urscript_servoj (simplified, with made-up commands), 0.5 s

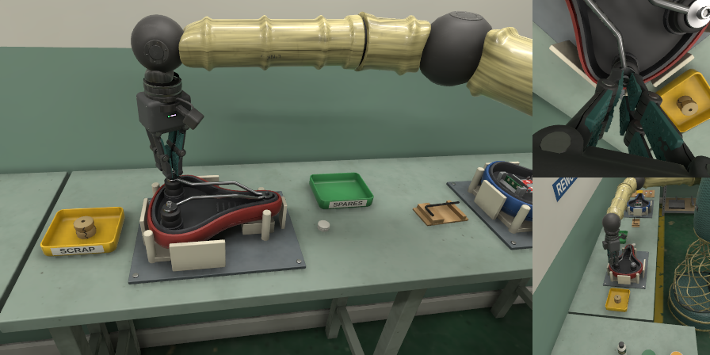R joints 94 -9 87 70 93 86 -123, 715 368 125, 4 3 -100, -37 93 1, 9. Torso joints 598. Camera 87 383 511, 78 -27 -56, -30 -95 5
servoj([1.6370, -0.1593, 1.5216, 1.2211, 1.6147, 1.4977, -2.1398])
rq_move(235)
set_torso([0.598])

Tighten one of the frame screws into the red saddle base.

servoj([1.6599, -0.1611, 1.4940, 1.2205, 1.6444, 1.5380, -1.1300])
rq_move(255)
set_torso([0.595])
